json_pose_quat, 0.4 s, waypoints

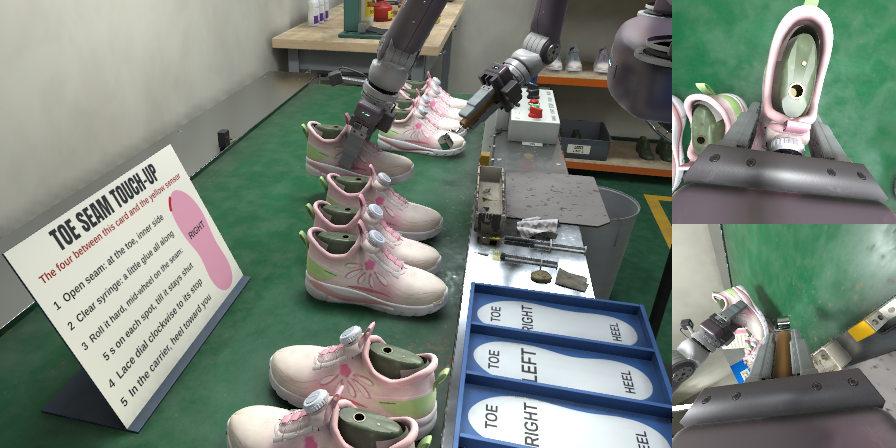R 410 -231 128, 50 63 -60, -37 -47 -80, 22. L 587 0 95, 37 5 -93, 11 -99 -1, 65. Base. Camera 149 1017 512, 38 -81 -46, -91 -42 0
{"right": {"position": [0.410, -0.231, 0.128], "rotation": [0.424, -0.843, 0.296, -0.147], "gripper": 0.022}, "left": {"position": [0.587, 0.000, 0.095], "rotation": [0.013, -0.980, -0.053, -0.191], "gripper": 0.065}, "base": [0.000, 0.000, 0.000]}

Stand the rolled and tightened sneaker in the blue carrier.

{"right": {"rotation": [0.424, -0.843, 0.296, -0.148], "gripper": 0.012}, "left": {"position": [0.561, 0.018, 0.186], "rotation": [0.019, -0.978, -0.084, -0.190], "gripper": 0.055}}
